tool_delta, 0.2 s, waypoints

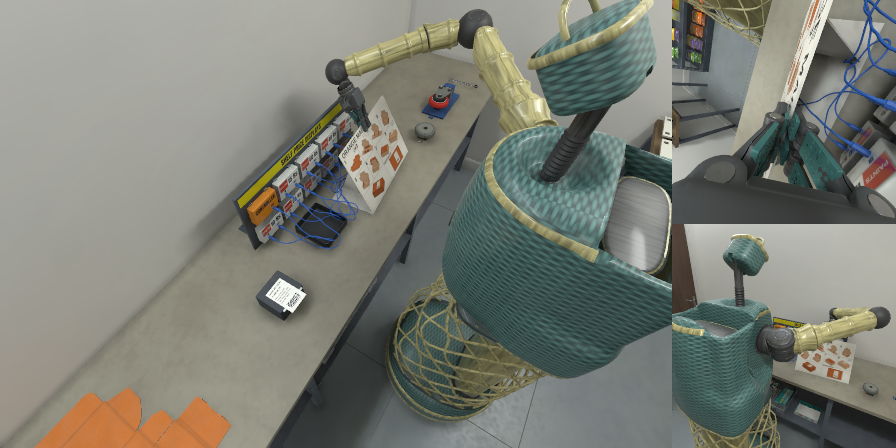R 82 861 1120, 45 86 -23, -77 51 39, 3. Base. Camera 1912, -3 81 59, 100 4 0

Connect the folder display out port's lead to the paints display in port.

R499504501499499501497 B500500500
